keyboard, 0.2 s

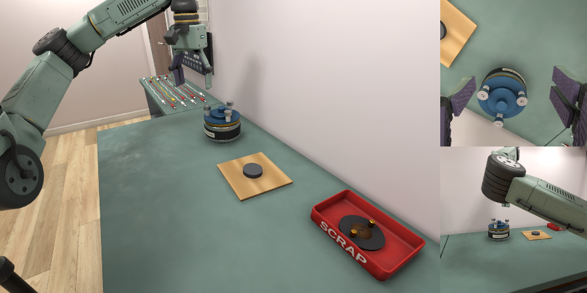R -85 173 620, 0 100 0, -89 0 45, 90. Base. Camera 403, -2 54 84, 100 4 0

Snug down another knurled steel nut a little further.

esc
